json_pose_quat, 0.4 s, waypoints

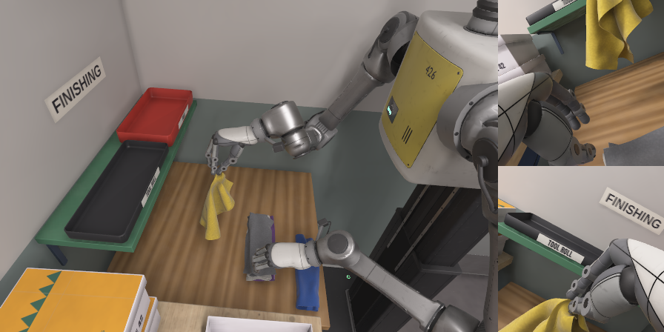R 552 0 356, 37 19 -91, 93 1 38, 0, tips 17 41 135, 27 54 136, 6 53 137, -11 51 131. L 392 133 127, 38 -16 -91, -92 -19 -35, 28, tips 15 -28 134, 25 -73 135, 7 -73 135, -11 -73 131. Base. Camera 437 574 885, 3 -75 -66, -100 -8 4
{"right": {"position": [0.552, 0.000, 0.356], "rotation": [0.070, 0.674, 0.707, 0.202], "gripper": 0.000, "thumb": [0.017, 0.041, 0.135], "index": [0.027, 0.054, 0.136], "middle": [0.006, 0.053, 0.137], "ring": [-0.011, 0.051, 0.131]}, "left": {"position": [0.392, 0.133, 0.127], "rotation": [0.063, -0.744, 0.635, -0.199], "gripper": 0.028, "thumb": [0.015, -0.028, 0.134], "index": [0.025, -0.073, 0.135], "middle": [0.007, -0.073, 0.135], "ring": [-0.011, -0.073, 0.131]}, "base": [0.000, 0.000, 0.000]}

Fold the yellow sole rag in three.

{"right": {"position": [0.552, 0.000, 0.357], "rotation": [0.070, 0.675, 0.707, 0.201], "thumb": [0.020, 0.063, 0.128], "index": [0.022, 0.042, 0.131], "middle": [0.006, 0.046, 0.133], "ring": [-0.011, 0.052, 0.131]}, "left": {"ring": [-0.011, -0.073, 0.132]}}
